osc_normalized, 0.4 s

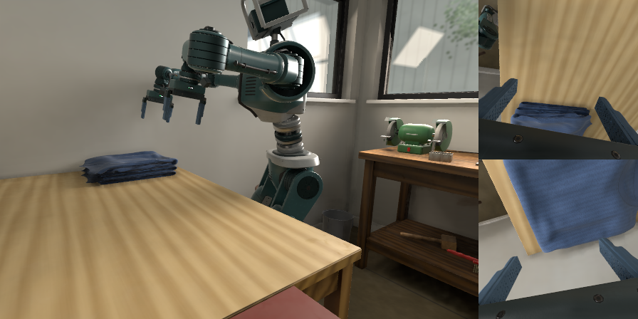R 517 -288 1046, 22 -6 -97, 88 45 17, 110. L 373 108 1060, 19 -6 -98, 88 45 14, 110. Base. Camera 324 1071 1101, -15 -97 -19, -99 15 1

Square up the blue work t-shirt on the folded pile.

[-0.101, 0.349, 0.218, 0.050, 0.036, 0.013, -0.99, 0.000, 0.000, 0.000, 0.000, 0.000, 0.000, -0.99, 0.000, 0.000, 0.000]
